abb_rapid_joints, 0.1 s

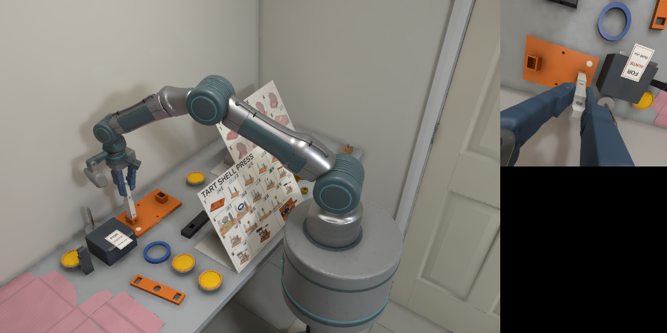R joints 1 56 64 0 60 18, 737 -14 164, 0 1 -100, 33 94 1, 15. Torso joints 310. Base. Camera -8 939 1119, 24 -76 -60, -96 -30 0
MoveAbsJ [1.2,56.0,64.2,0.4,59.6,17.7], vmax, fine, tool0;
g_MoveTo 15.1;
Set_torso [309.6];
Set_base [0.0,0.0,0.0];

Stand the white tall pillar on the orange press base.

MoveAbsJ [1.1,56.1,64.3,0.3,59.4,17.9], vmax, fine, tool0;
g_MoveTo 0.0;
